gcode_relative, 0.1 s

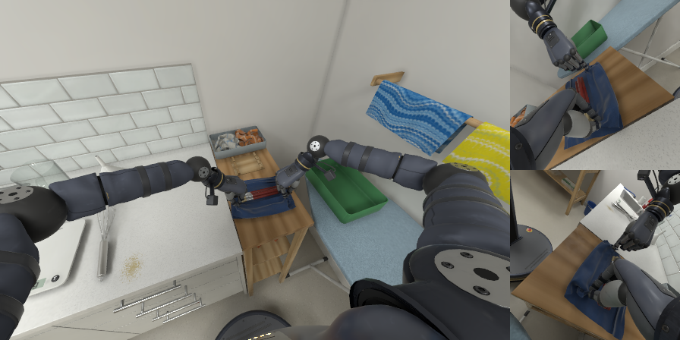R 472 -281 951, 0 -4 -100, 2 100 -4, 0, tips 13 42 125, 17 52 126, 7 45 63, -10 43 56, -22 42 51. L 500 -93 951, -1 5 -100, 0 100 5, 0, tips 12 -41 125, 16 -53 126, 6 -45 63, -10 -43 56, -22 -42 51. Base. Head -20 46. Camera 127 -28 1510, 66 -24 -72, -34 -94 0

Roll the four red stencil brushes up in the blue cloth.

T1 G91 G1 X-3.1 Y-0.4 Z3.2 A0.4 B-0.3 C-0.6 S0.0
T2 G91 G1 X-3.5 Y0.4 Z3.3 A-0.5 B0.0 C0.7 S0.0
